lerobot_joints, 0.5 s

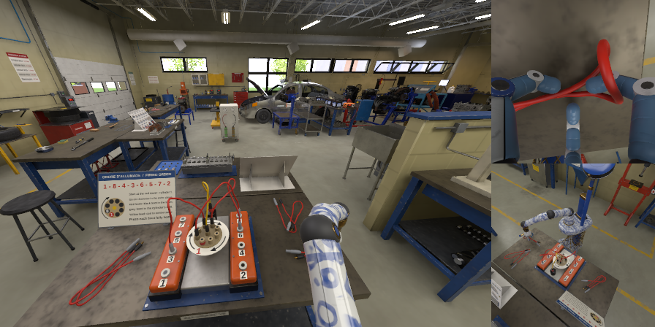R joints -16 62 -43 73 44 62 83, 629 -77 9, 0 0 -100, -43 -90 0, 34, tips 0 -25 132, 22 13 132, -22 12 132. Torso joints 558. Base. Camera 29 174 752, 86 22 -46, 25 -97 0
{"j1.pos": -16.0, "j2.pos": 62.2, "j3.pos": -43.5, "j4.pos": 72.9, "j5.pos": 43.6, "j6.pos": 61.5, "j7.pos": 83.0, "grip.pos": 24, "thumb_x.pos": 0.0, "thumb_y.pos": -25.1, "thumb_z.pos": 132.5, "index_x.pos": 21.9, "index_y.pos": 12.6, "index_z.pos": 132.4, "middle_x.pos": -21.5, "middle_y.pos": 12.4, "middle_z.pos": 132.4, "t1.pos": 558.4, "forward.pos": 0.0, "left.pos": 0.0, "turn_left.pos": 0.0}

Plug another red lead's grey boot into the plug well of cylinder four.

{"j1.pos": -16.2, "j2.pos": 61.6, "j3.pos": -43.7, "j4.pos": 73.0, "j5.pos": 43.3, "j6.pos": 62.0, "j7.pos": 83.2, "grip.pos": 24, "thumb_x.pos": 0.0, "thumb_y.pos": -25.0, "thumb_z.pos": 132.5, "index_x.pos": 21.9, "index_y.pos": 12.7, "index_z.pos": 132.3, "middle_x.pos": -21.7, "middle_y.pos": 12.4, "middle_z.pos": 132.3, "t1.pos": 558.5, "forward.pos": 0.0, "left.pos": 0.0, "turn_left.pos": 0.0}
